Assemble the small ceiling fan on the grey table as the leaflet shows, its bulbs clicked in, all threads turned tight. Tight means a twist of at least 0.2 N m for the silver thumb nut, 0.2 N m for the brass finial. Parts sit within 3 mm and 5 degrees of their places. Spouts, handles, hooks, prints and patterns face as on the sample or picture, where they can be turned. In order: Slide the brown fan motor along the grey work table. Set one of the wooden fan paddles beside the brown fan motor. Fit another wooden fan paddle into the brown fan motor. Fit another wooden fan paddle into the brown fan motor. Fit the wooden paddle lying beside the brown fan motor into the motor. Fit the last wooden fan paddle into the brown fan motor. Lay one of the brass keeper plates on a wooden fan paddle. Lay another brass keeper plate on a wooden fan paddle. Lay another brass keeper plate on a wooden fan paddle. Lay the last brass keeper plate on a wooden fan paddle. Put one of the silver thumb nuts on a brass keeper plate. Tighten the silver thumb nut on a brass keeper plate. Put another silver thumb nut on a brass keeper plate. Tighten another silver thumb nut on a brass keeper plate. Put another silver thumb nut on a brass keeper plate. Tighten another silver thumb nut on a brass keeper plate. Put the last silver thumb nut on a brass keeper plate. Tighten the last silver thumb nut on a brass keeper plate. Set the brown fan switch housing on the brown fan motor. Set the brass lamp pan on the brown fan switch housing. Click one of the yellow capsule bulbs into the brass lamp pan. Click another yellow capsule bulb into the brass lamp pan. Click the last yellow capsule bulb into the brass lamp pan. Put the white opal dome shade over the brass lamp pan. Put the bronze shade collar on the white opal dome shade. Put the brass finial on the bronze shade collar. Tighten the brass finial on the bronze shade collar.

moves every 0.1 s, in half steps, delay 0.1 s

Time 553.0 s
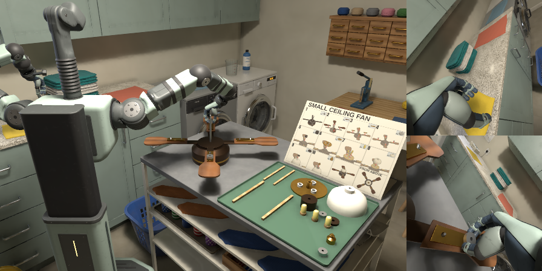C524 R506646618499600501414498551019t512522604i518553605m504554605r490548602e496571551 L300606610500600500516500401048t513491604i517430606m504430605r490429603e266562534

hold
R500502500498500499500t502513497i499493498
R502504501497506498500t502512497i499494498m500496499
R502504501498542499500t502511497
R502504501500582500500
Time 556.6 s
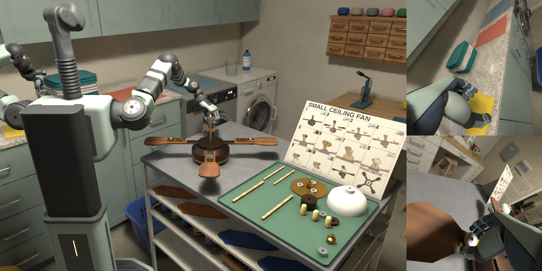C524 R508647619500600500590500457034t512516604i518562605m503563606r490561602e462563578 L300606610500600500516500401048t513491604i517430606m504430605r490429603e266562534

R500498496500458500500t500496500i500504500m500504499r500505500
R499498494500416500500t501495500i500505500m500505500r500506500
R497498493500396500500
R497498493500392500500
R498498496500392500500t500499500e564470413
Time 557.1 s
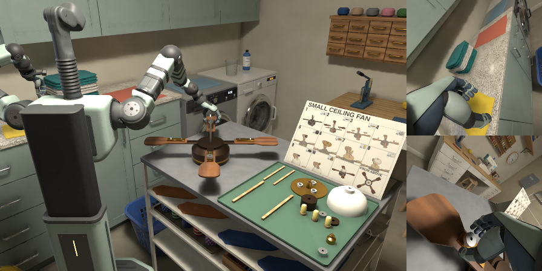C524 R507647618500600499600500506043t513512604i518567605m503567605r490567602e467554568 L300606610500600500516500401048t513491604i517430606m504430605r490429603e266562534

R498500499499392502500
R500500500500392500500
R501500498500392500500
R498500499500390500500
R498498499500392500500e535524475
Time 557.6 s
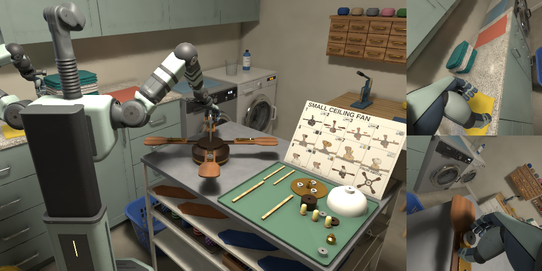C524 R507647618500600499551501586044t513511604i518567605m503567605r490568602e484551545 L300606610500600500516500401048t513491604i517430606m504430605r490429603e266562534

R498498499501390498500
R498498499501390498500
R498500499500390500500
R499498497500392500500
R499498497500392500500
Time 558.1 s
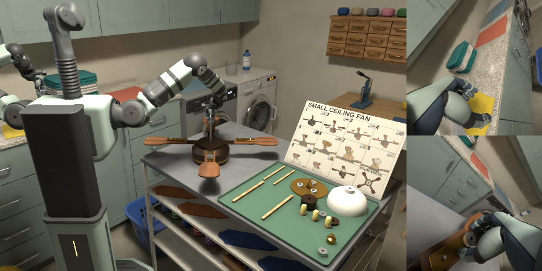C524 R507647619501600500456501590044t513511604i518567605m503567605r490568602e492560544 L300606610500600500516500401048t513491604i517430606m504430605r490429603e266562534

R498498496500390500500
R498500496498392499500
R498498496498392499500t500502500i500498500m500498500r500498500
R500498496497392501500t500505500i500495500m500495500r500495500
R500498493497394501500t500505500e460580574
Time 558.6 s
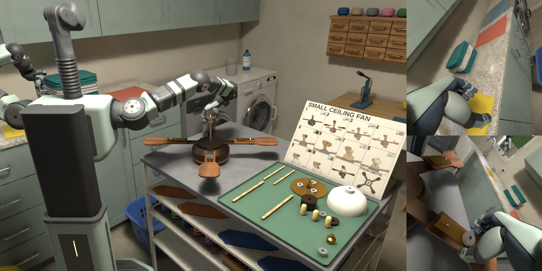C524 R507647619501600501401501512044t513511604i518567605m503567605r490568602e495581559 L300606610500600500516500401048t513491604i517430606m504430605r490429603e266562534

R497498493498394499500t500503500i500499500m500499500e448560571
R494494498500392500500t500507499i500497500m500498499e442538565
R494496498498390499500t500501500i500499500m500499500e444508552
R495494497498400499500t500503500i500498500m500498500e458492537
R498494496498436499500t500498500
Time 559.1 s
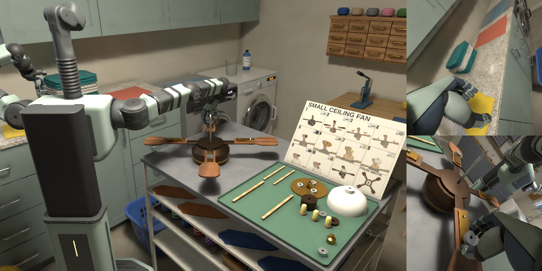C524 R507647618500600501434500425032t513518604i518562605m503563605r490563602e483594576 L300606610500600500516500401048t513491604i517430606m504430605r490429603e266562534

R500498496500476500500t500499500
R500500496
Rt500501500i500499500m500498500r500499500
R498498496500500500500t500504500i500496500m500495500r500496500
Ri500496500m500495500
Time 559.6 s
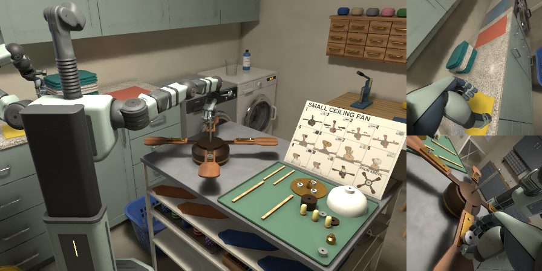C524 R507647618500600500458500409032t513517604i518561605m503561605r490563602e480593578 L300606610500600500516500401048t513491604i517430606m504430605r490429603e266562534

Rt500504500i500496500m500495500r500496500
Rt500503500i500496500m500495500r500496500
Rt500503500i500496500m500495500r500496500
Rt500498500i500501500m500495500r500496500
Rt500503499i500498499m500499499r500494500
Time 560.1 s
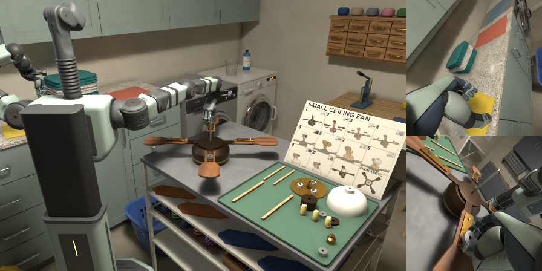C524 R507647618500600500458500409022t513521604i518557605m503554606r490557602e480593578 L300606610500600500516500401048t513491604i517430606m504430605r490429603e266562534

Rt500507499i500496499
Rt500505500i500497500
R499498497500508500500t500503500m500498500r500498500
R498500496500544500500t500503499i499497499m500497499
R498500496502584501500t500504499i499496499
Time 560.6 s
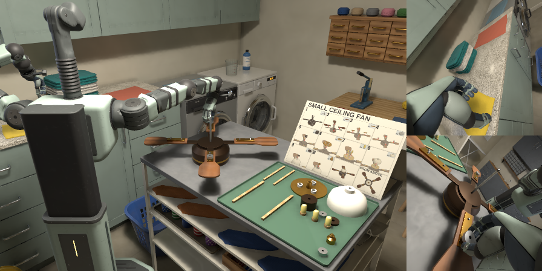C524 R507647618500600500456500410022t513522605i518557606m503555605r490551602e480593578 L300606610500600500516500401048t513491604i517430606m504430605r490429603e266562534

R500500496502604501500
R500500496502608501500t502506499i500496499r500498500
R499500494500608500500i500495499
R499500494500610500500t503507499m501498500
R498500496500608500500t503508498i500495499
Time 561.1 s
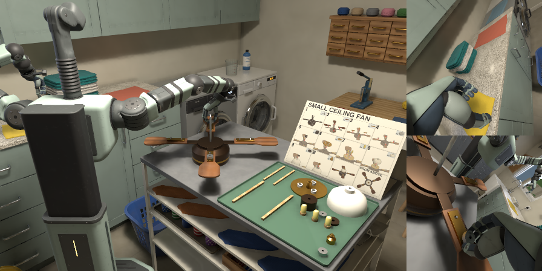C524 R507647619500600500403500476020t511522604i518556605m503553605r490549602e489584568 L300606610500600500516500401048t513491604i517430606m504430605r490429603e266562534

R498502496502610501500
R499502494502608501500t504509498e545474396
R498502496500610500500
R496504495498608499500
R495504497500604500500
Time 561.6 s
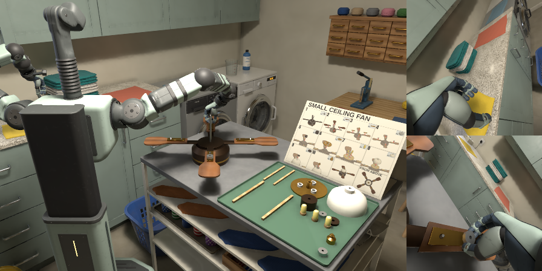C524 R507647619500600500426500568019t511522604i518555605m504553605r490548602e500574542 L300606610500600500516500401048t513491604i517430606m504430605r490429603e266562534

R495504497500580500500e513508449
R495502497500558500500e487460487
R495502497500546500500e475440506
R495502497500544500500t506509498e476450508
R495502497500546500500e478460512
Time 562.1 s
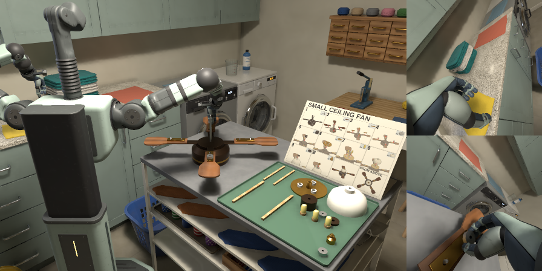C524 R507647618500600500486500599019t511522604i518555605m504553605r490548602e501569531 L300606610500600500516500401048t513491604i517430606m504430605r490429603e266562534

R496500495500568500500e460442534
R495500497500594500500e446436556
R494500498500606500500
R496500500500608500500
R496500500500608500500
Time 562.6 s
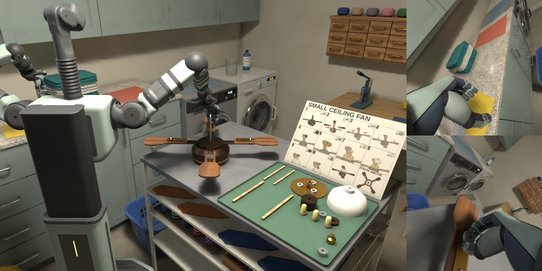C524 R507647618500600499552501585019t513523604i518556605m504553605r490548602e491556540 L300606610500600500516500401048t513491604i517430606m504430605r490429603e266562534

R497500501501610498500
R497500501501610498500
R497498501501610498500
R500498500500610500500
R500500500500602500500e434554586
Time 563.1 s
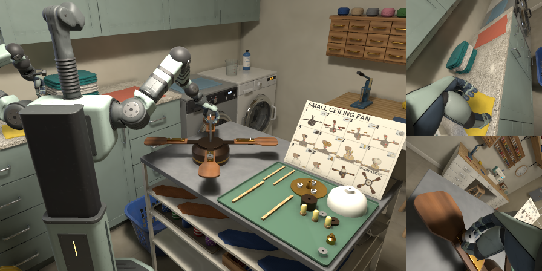C524 R507647617500600499600500504019t514523604i518556605m504553605r490548602e474557566 L300606610500600500516500401048t513491604i517430606m504430605r490429603e266562534

R499498502503564499500
hold
R502498501500504500500
hold
hold
